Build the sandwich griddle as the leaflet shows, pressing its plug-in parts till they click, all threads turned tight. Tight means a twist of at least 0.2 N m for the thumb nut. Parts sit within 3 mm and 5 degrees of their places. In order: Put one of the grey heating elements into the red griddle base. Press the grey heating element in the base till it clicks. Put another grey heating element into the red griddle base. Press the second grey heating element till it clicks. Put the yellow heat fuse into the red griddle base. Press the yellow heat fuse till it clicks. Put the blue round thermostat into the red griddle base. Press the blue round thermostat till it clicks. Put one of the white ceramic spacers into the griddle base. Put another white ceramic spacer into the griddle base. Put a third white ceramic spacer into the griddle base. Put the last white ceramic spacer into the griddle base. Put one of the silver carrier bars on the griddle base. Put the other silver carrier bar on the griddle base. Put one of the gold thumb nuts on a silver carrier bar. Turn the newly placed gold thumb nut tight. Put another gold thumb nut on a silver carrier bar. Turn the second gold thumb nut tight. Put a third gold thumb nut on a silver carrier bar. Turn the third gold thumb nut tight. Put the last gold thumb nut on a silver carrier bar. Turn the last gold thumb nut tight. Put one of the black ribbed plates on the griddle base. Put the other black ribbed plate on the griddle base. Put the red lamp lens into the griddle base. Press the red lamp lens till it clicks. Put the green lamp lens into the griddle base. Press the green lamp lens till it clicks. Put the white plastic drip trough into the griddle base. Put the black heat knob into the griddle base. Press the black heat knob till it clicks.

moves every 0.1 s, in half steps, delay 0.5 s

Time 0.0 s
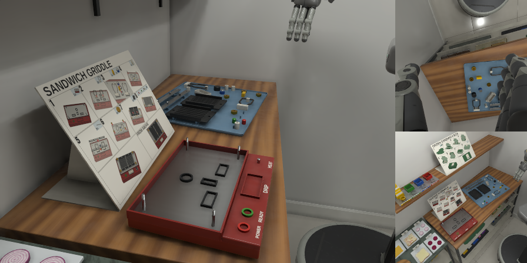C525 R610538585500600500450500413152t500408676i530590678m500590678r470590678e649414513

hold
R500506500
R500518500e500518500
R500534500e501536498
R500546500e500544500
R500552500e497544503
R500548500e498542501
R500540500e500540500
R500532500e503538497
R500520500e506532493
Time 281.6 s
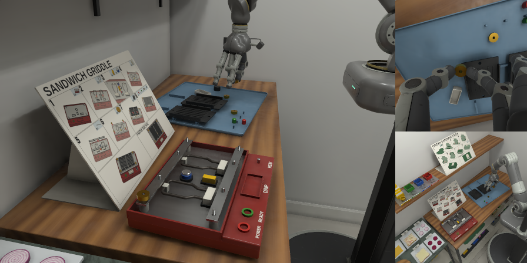C525 R538579547500600500450500413019t500477675i530599675m500519677r470599675e591442497

R457500387498438501500
R456500387498436501500
R456500387500436500500
R456500387500438500500e476510467
R456500387498438501500
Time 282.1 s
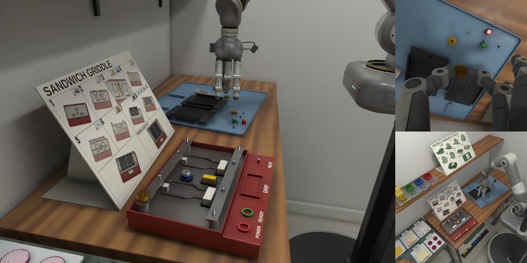C525 R526579515500600500509500400019t500477675i530599675m500519677r470599675e590440489

R456498387498438501500
R457500389500438500500
R457500387499438502500
R457500387499440502500
R460500394499442502500
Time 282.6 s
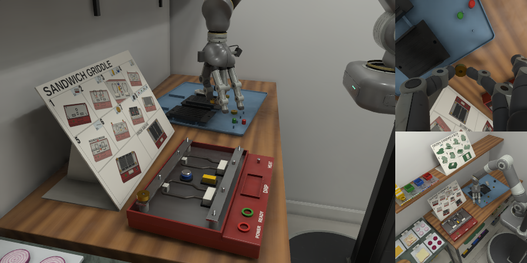C525 R512579481500600500569500428019t500477675i530599675m500519677r470599675e584442481

R466510410500452500500
R473520431500466500500
R482524458498482501500e474528497
R493522481498494501500e482518506
R499512496e491508504
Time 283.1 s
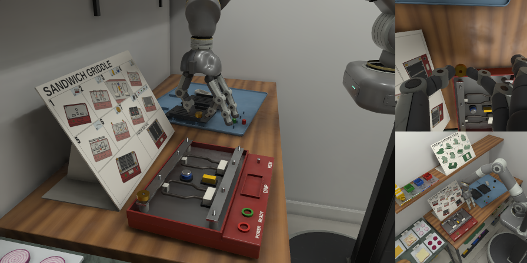C525 R502579453500600500596500473019t500477675i530599675m500519677r470599675e575449474

Re498502501
hold
R499500502
hold
R500500500
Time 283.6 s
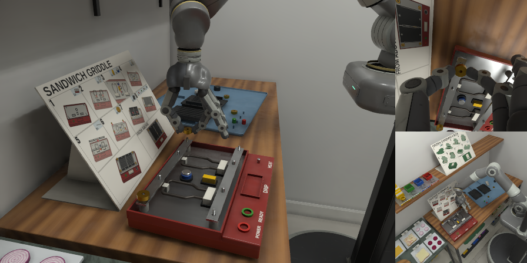C525 R496584439500600500600500495019t500477675i530599675m500519677r470599675e568455471

hold
hold
R500500500
hold
hold
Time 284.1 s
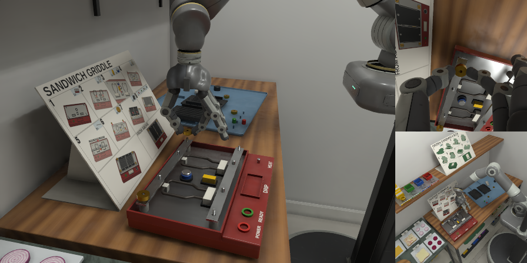C525 R496584439500600499600500495019t500477675i530599675m500519677r470599675e568455472

R500504500502498501500
R501508498
R501512498
R500516500
R499514502
R499510502
hold
R502502501
hold
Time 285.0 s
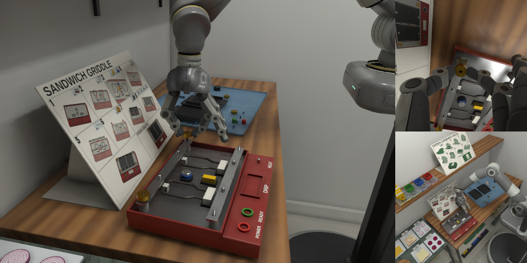C525 R496587439500600500600500496019t500477675i530599675m500519677r470599675e567457471

hold
R500500500500544500500
R500500500500586500500t500510497i500500499m500487496
R500500500500600500500
R500500500500602500500i500499500
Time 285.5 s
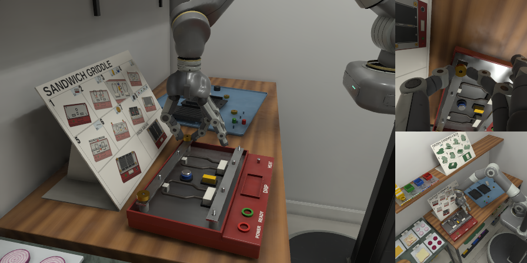C525 R496589439499600500600501496019t500477675i530599675m500519677r470599675e567457471

R500500500500602500500i500496501
R501500498500602500500
R501500498500600500500
R500500500500600500500e508498461
R500500500500602500500
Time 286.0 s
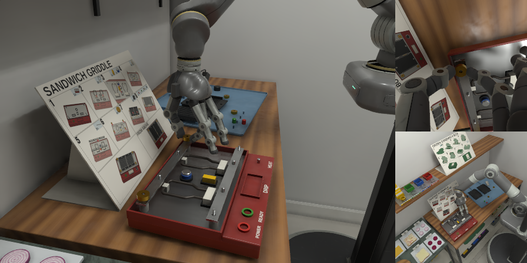C525 R496589439499600500573501431019t500477675i530598675m500520678r470599675e568456465

R500500500500602500500t500507497m500490496
R500500500500600500500t500502499m500496499
R500500500499594502500t500499500m500501500
R500500500499558502500t500498500m500502500
R500500500500514500500t500497500m500503500
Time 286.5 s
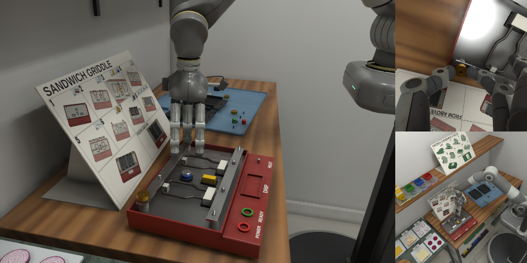C525 R496589439500600501484500401019t500477675i530594676m500519678r470599675e570456455

R500500500500462500500t500496500m500504500
R500500500500420500500i500504498m500504500r500503498
R501498502500404500500t500499500i500509496r500507496
R499496502500402500500t500499500i500519490m500502500r500515491e495498528
R500496500501402498500i500517490r500515490
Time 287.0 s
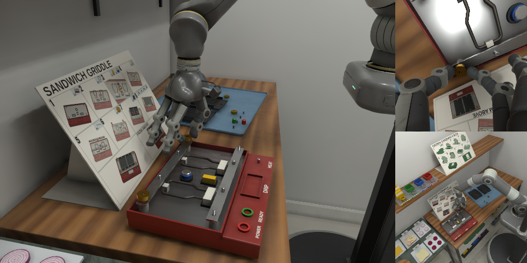C525 R496589439499600500428500430024t500475676i530594676m500522678r470599675e571456449

R501498498501402498500i500515490m500501500r500515489
R499500502500402500500i500512491r500510492
R501500502500402500500i500509493r500509492
R502502501500402500500i500506495
R500502500500402500500t500504500m500496500r500504496
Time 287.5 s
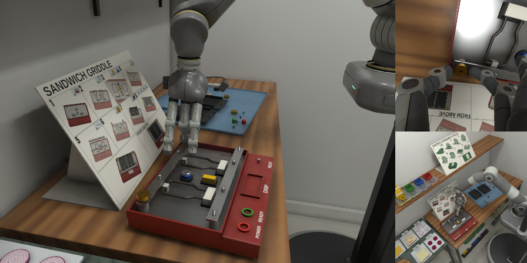C525 R496588439500600500506500400031t500472676i530611668m500526678r470613667e570455457

R500502500500404500500
R500500500500410500500t500504500i500501499m500495500
R500500500500446500500t500504500m500495500
R500500500500484500500t500504500m500495500
Rt500504500m500501500
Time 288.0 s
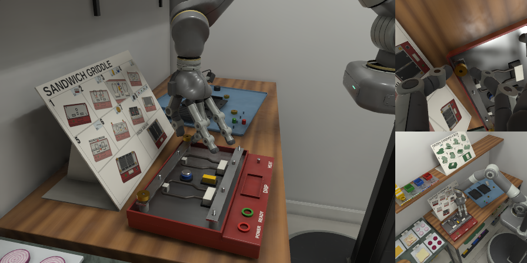C525 R496588439500600500589500455028t500473676i530624657m500524678r470620661e567456467

R500500500500510500500t500502499i500499501m500496498r500504496
R500500500500546500500t500505498i500495504m500489496r500501499
R500500500500582500500t500509497i500493506m500483494r500497502e507492467
R500500500500596500500t500509497i500492506r500494504
R500498500500598500500t500510496i500492506m500484494r500494504
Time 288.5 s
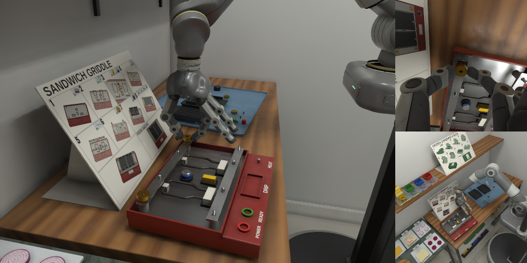C525 R496588439500600500599501487021t500477676i530624657m500521678r470620661e567457471

R500498500500600500500i500492506r500497502
R500500500499600502500i500492505
R500500500499600502500i500492505r500502499
R500498500500600500500i500492505
R500498500500598500500i500492505
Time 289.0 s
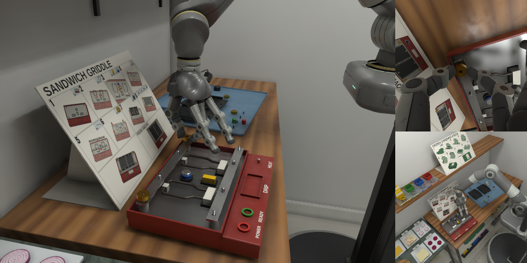C525 R496588439500600500567500426018t500478675i530616664m500519677r470609670e568456464

R502500501500598500500t500507498i500495503m500488496r500501499e510500461
R502498501500600500500t500502499i500501499m500496499r500499501
R500498500500592500500t500499500i500505497m500501500
R500500500500558500500t500498500m500502500
R502500501500514500500t500497500m500503500
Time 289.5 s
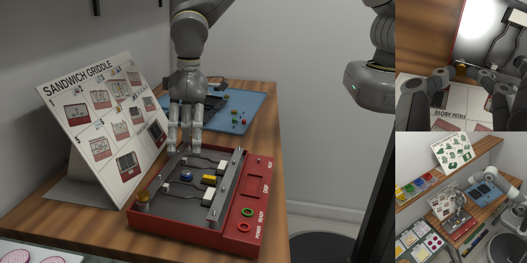C525 R496589439500600501477500403018t500478675i530603672m500519677r470608671e570455455

R502500501500460500500t500497500m500503500
R500500500500418500500t500497500
R499498502500400500500i500509495m500503500r500508494
R499498502500398500500i500513491r500513490
R500498500500400500500t500499500i500512491r500514489e494500530
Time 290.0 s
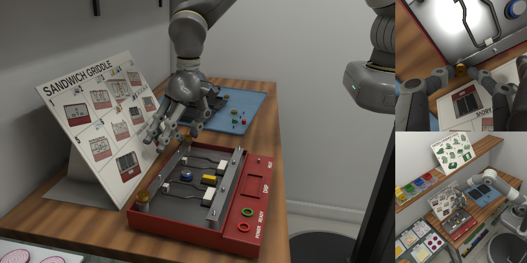C525 R496588439500600501424500435024t500475675i530606670m500522678r470606671e571456448

R500498500500400500500i500505496m500501500r500511492
R500500500500400500500t500499500i500508493r500506495
R499500502500400500500i500508493r500503497
R500502500501400498500i500505496
R501502498501400498500t500504500i500504496m500496500r500503497
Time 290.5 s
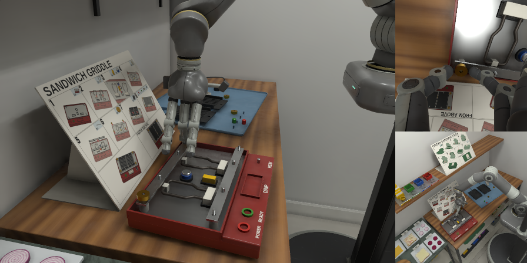C525 R496588439499600500503500400030t500472676i530616664m500526678r470618663e570455457

R500502500500400500500m500495500
R499500502500408500500t500504500m500495500
R500500500500444500500t500504500m500495500
Rt500504500m500499500
Rt500504500
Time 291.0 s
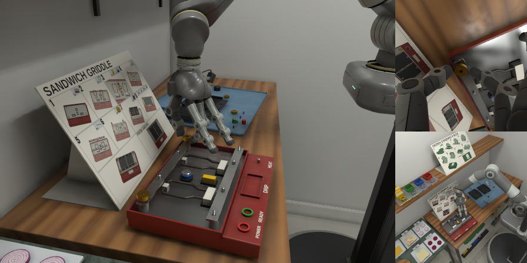C525 R496588439500600500584500446030t500472676i530623658m500526678r470620661e567457467

R500500500500510500500t500502499i500499501m500494498
R502500501500546500500t500505498i500495504m500487496r500501499e506494479
R502500501500582500500t500509496i500493506m500482493r500496503
R500500500500596500500i500492506r500493505
R500500500500600500500t500510496i500492506m500484494r500493505
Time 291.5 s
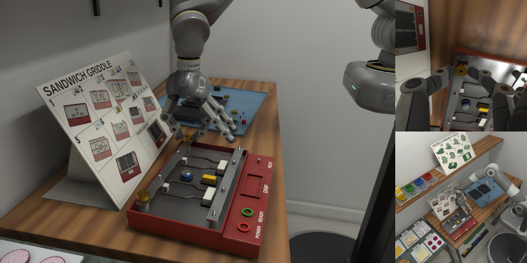C525 R496588439500600500599500487022t500477676i530624657m500522679r470621661e566458471

R500498500499600502500t500510497i500492506r500496503
R500500500499600502500i500492505
R500500500500598500500i500492505r500501499
R500498500500598500500i500492505e508498461
R500500500500600500500i500492505
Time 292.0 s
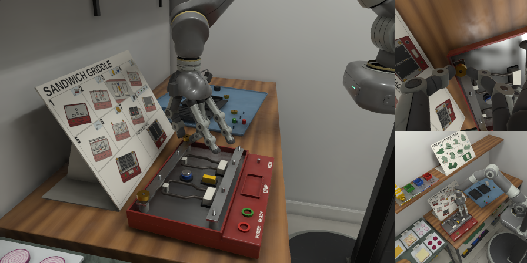C525 R496589439500600500566500425019t500477675i530616664m500520678r470609669e568456464

R502500501500600500500t500508498i500495503m500488496r500502499
R502500501500600500500t500503499i500501499m500496499r500503498
R502500501500592500500t500499500i500505497m500501500r500503498
R500500500499556502500t500498500m500502500
R500500500t500497500m500502500
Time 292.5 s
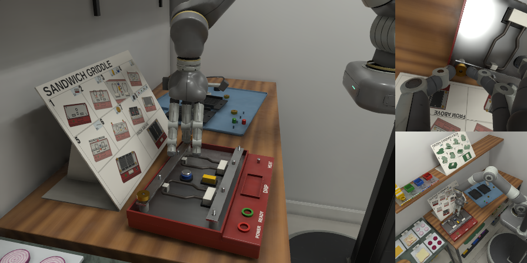C525 R496588439500600501468501405019t500477675i530602673m500520678r470604673e570456454

R500500500500502500500t500496500m500503500
R500500500
Ri500506496m500503500r500508495
R502500501500492500500i500512492r500507495
R500498500500456500500i500513491r500513491
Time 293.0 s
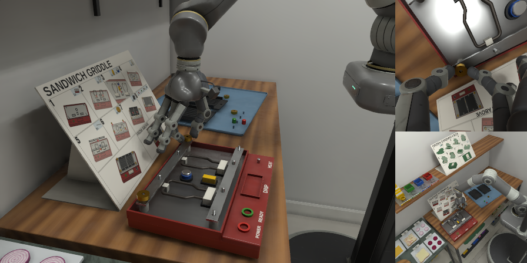C525 R496588439499600501424500435024t500475676i530606670m500523678r470604673e572456448

R500498500500418500500t500499500i500511492r500510493
R499498502500402500500i500507494r500516488e494498530
R499498502501400498500r500510492
R500498500501400498500i500502498
R500500500500400500500i500502499r500503497
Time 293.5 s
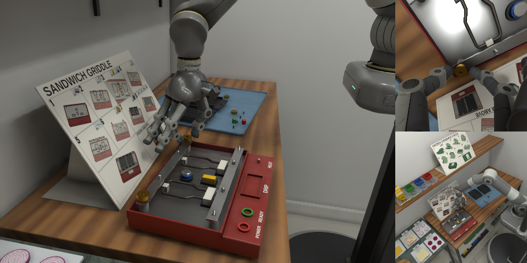C525 R496588439499600501440500420031t500472676i530618662m500526678r470611668e571456450

R500500500500400500500
R500500500500402500500
R500502500500402500500
R499502502501400498500t500504500m500495500
R500500500501400498500t500505500m500494500e493506527
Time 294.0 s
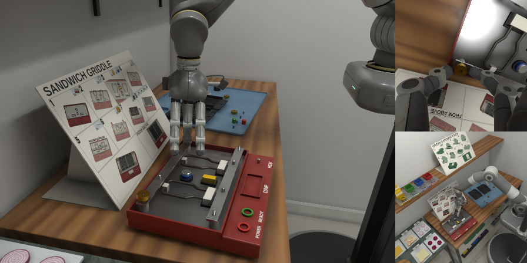C525 R496588439500600501523501403032t500471676i530624657m500526678r470623659e569455459

R500500500500408500500t500505500m500494500
R502502501500444500500t500505500m500494499
R499500502t500502500m500499499
Rt500503499i500499501m500493497r500499501
R500500500500510500500t500507497i500495504m500486495r500493506
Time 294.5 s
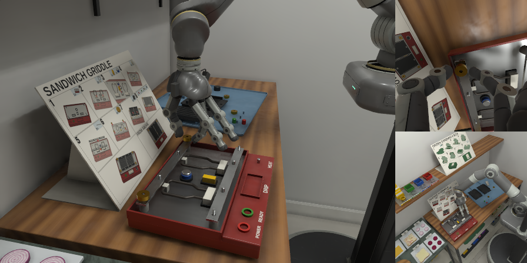C525 R496588439500600501596500471024t500475676i530625657m500522679r470624657e567457468

R500500500500546500500t500510496i500493506m500481493
R500500500500582500500i500493506r500492506
R500500500499596502500i500492506r500492506
R500500500499600502500i500492506r500492506
R500500500500600500500i500492506r500492505
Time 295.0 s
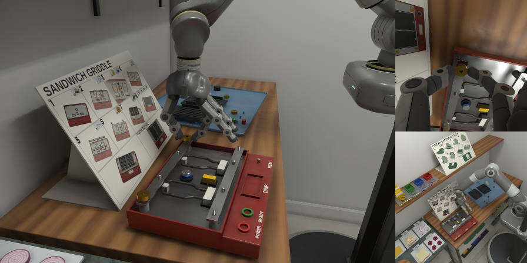C525 R496588439500600501599500484021t500477676i530623658m500521678r470623659e567457470

R500500500500600500500i500492505m500483494r500492505e508496463
R500500500500600500500i500494504r500492505
R502500501500598500500r500492505
R501500502500598500500i500496502r500493504
R500500500499598502500t500507498i500498501m500487496r500497501
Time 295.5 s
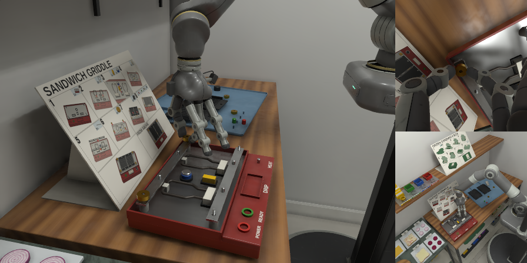C525 R496589439499600501551501414020t500477675i530612668m500520678r470610668e568456462

R500500500499600502500t500502499i500501500m500495498r500502499e510500461
R502498501498592499500t500499500m500501500r500505498
R502500501500558500500t500498500m500502500r500504498
R500500500500514500500t500497500m500503500
R500500500500460500500t500496500m500503500
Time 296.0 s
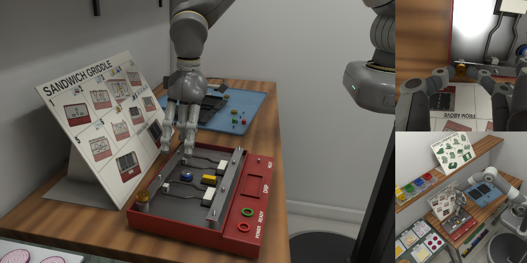C525 R496589439499600501459500409020t500477675i530603673m500520678r470599675e570456453

R499500502500418500500t500497500i500501499m500503500r500502499
R499498502500402500500i500507495m500503500r500511493
R500498500500398500500i500509494r500514490
R500498500500398500500i500511492r500513491e494500530
R500498500500400500500i500510492r500511491
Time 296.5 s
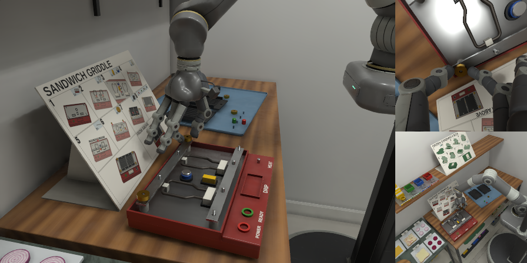C525 R496588439500600500433500426027t500474676i530606672m500524678r470604672e571456450

R500500500500400500500i500508493r500507494
R500500500501400498500i500507494
R500500500501400498500r500503498
R500502500500400500500t500504500m500495499
R500502500500400500500m500494499
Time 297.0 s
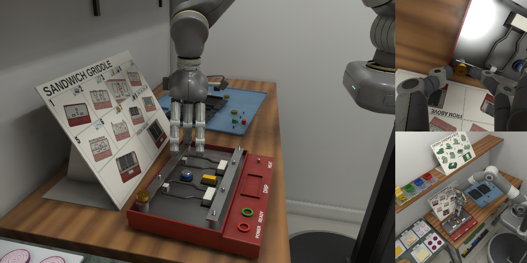C525 R496588439499600500522500402031t500472676i530617663m500527679r470620661e569455459

R500500500500408500500t500504501m500494500
R500500500500444500500t500504500m500495500
Rt500505500m500501500
R499500502500502500500t500502499m500497499
R499502502500512500500t500505498i500498502m500490497r500496503
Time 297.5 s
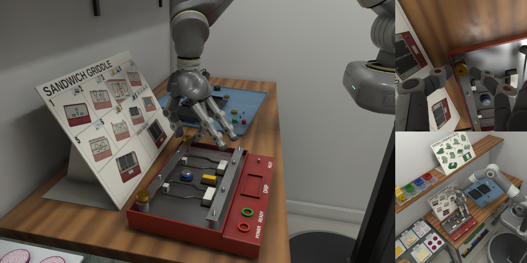C525 R496588439500600500593500463026t500474676i530625657m500523678r470625657e567457469

R502502501500544500500t500509496i500494505m500484494r500493506
R502500501500580500500t500510497i500491507m500483494r500493506e508492469
R500500500500598500500t500510497i500492506r500492506
R500500500500600500500i500492506r500492506
R500500500499600502500i500492505r500492506
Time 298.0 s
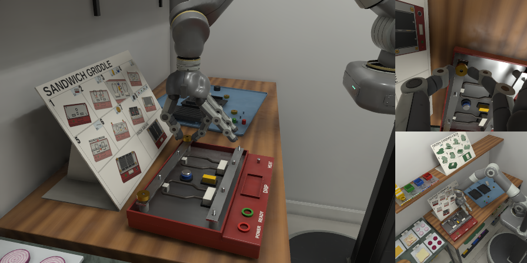C525 R496588439500600500599500484021t500477676i530624658m500521678r470624658e566458471

R500500500500600500500i500492505r500492505
R500500500500600500500i500492505r500492505
R500500500500598500500i500492505r500493504
R502500501500598500500i500492505r500492504e508498461
R500500500500598500500t500507498i500495503m500488496r500496502
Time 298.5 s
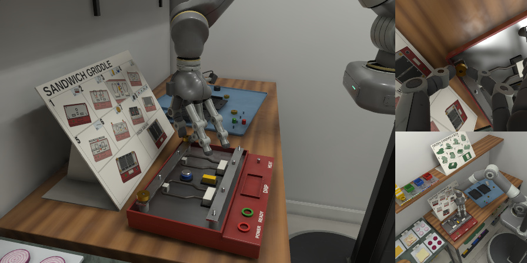C525 R496589439499600500551500414018t500478675i530611667m500520678r470612667e568456462

R500500500500600500500t500502499i500502499m500496499r500502499
R502500501499592502500t500499500i500505497m500501500r500505497
R502500501499556502500t500498500m500502500r500504498
R500500500500518500500t500497500m500503500
Rt500496500m500504500
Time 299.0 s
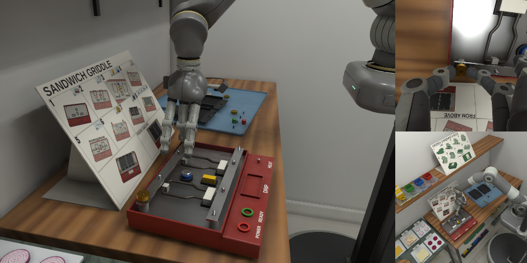C525 R496589439500600500459500409018t500478676i530600674m500520678r470600674e570456453

Rt500496500i500510493m500504500r500509494
Rt500497500i500515490r500514490
R500498500500492500500i500515489r500514490
R500500500500458500500i500510492r500510492
R500500500500420500500t500499500r500506495
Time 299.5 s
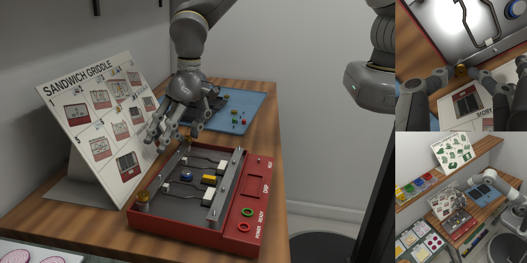C525 R496589439500600500424500435025t500475676i530605672m500523678r470606671e571456448

R501498502500402500500i500505496
R500498500500400500500r500502498
R500498500500400500500i500505496r500501499e495500528
R500498500500400500500i500502498
R500500500500400500500
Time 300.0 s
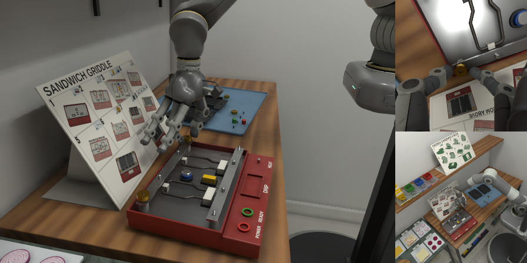C525 R496589439500600500448500415031t500472676i530619662m500526678r470622659e571456452

R499500502501400498500i500502498
R500502500501402498500
R501502498500402500500t500504500i500502498m500496500
R500502500500400500500t500505500i500502498m500495500
R499500502500408500500t500505500m500495500
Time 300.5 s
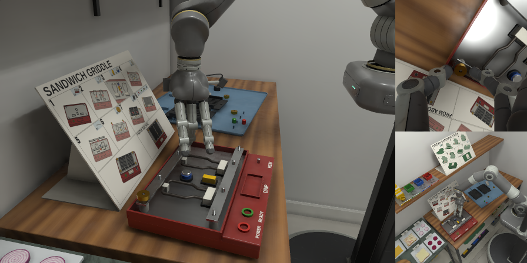C525 R496588439499600500541500409032t500471676i530623659m500526678r470624657e569455461

R500500500500444500500t500505500m500495500
Rt500505500m500499500
Rt500502500m500496499
R500500500500510500500t500505498i500500499m500490496r500496504
R500500500500546500500t500508496i500496503m500484494r500493506
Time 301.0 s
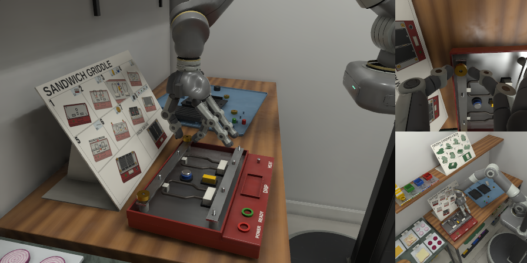C525 R496588439500600500598500479024t500475676i530622660m500522678r470624657e567458470

R500500500500582500500t500509496i500493506m500484494r500493506e506492469
R500500500500596500500t500510496i500494505m500484494r500492506
R500500500499598502500i500495503r500492506
R500498500499600502500i500496503r500492506
R500498500500600500500i500498501r500492505
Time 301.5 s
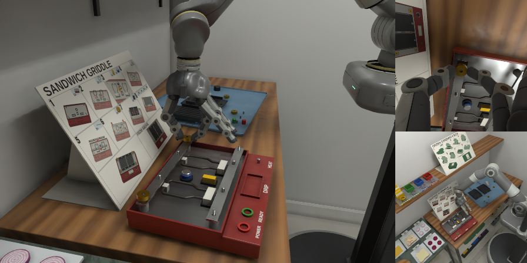C525 R496589439500600500596500472019t500478676i530618663m500520678r470621660e567457470

R500500500500600500500r500493505
R502500501500600500500
R502500501500598500500i500496502r500496502
R500500500500598500500t500508498m500488496r500499500e510500461
R502500501500600500500t500503499i500499500m500496499r500502499
